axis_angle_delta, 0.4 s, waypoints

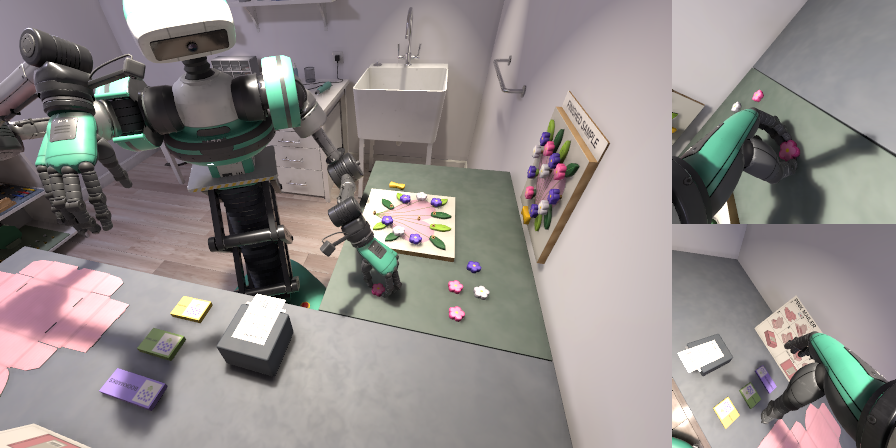R 487 -97 390, 0 0 -100, 100 0 0, 96, tips 15 -12 123, 21 106 124, 4 106 125, -13 107 122, -28 104 102. L 482 359 17, 0 -1 -100, -71 -70 1, 29, tips 15 -24 125, 24 -68 125, 6 -69 125, -10 -40 65, -21 -39 59. Base. Camera 961 198 667, -75 10 -65, 19 98 -7

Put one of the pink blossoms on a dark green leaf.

right position: 0.0 0.1 0.1; rotation: 0.47 -0.77 0.43 0.1
left position: -0.1 0.1 0.2; rotation: 0.35 0.51 -0.78 0.6; gripper: 1.4; thumb: 0.1 -1.2 -0.3; index: -0.1 0.3 -0.1; middle: 0.0 0.5 -0.2; ring: 0.0 0.0 -0.4; little: 0.1 -0.1 -0.5
base: 0.0 0.0 0.0
